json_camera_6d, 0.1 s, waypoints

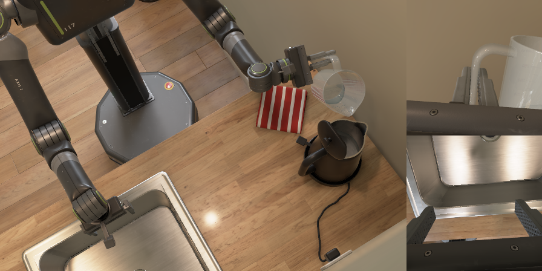R -257 243 1347, 9 34 94, -86 50 -10, 110. L 359 -221 1326, 96 -29 1, 28 94 19, 9. Camera 1508, -9 -34 -94
{"right": {"position": [-0.257, 0.243, 1.347], "rotation": [0.498, 0.799, -0.338, -0.863, 0.496, -0.098], "gripper": 0.110}, "left": {"position": [0.359, -0.221, 1.326], "rotation": [0.067, 0.180, -0.981, 0.279, 0.941, 0.191], "gripper": 0.009}}

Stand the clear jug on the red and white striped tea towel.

{"right": {"position": [-0.257, 0.243, 1.347], "rotation": [0.498, 0.798, -0.339, -0.863, 0.496, -0.097], "gripper": 0.110}, "left": {"position": [0.356, -0.230, 1.344], "rotation": [0.048, 0.109, -0.993, 0.282, 0.952, 0.118], "gripper": 0.000}}
